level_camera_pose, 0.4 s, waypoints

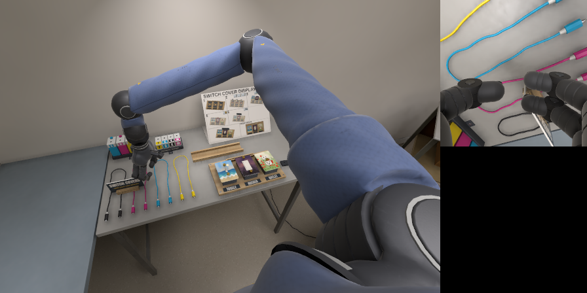R -320 657 538, -11 99 12, -26 9 -96, 20, tips 0 -22 158, 15 20 160, -15 20 160. Base. Head -32 43. Camera 1635, 0 69 73, 100 0 0
R420664385489599512474509404020t500500500i500500500m500500500 B500500500 E500500

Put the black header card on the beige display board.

R397665380499600501523501403020i500499500m500499500
